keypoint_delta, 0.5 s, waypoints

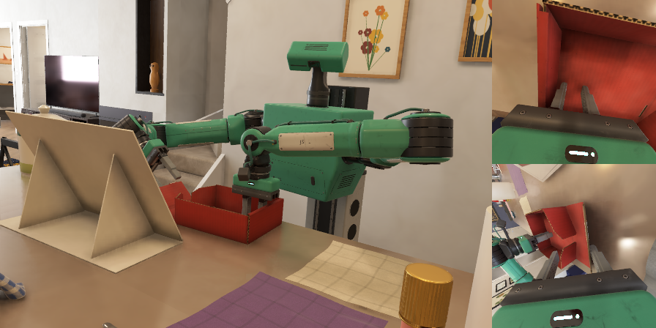R -198 293 1108, 66 64 -39, -55 77 33, 63. L 38 351 982, -1 100 -1, -85 0 52, 29. Base. Camera 1286, 1 20 98, 100 -6 0

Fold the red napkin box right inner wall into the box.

R501501498497503501502496498 L500513500496499504503499499 B500500500
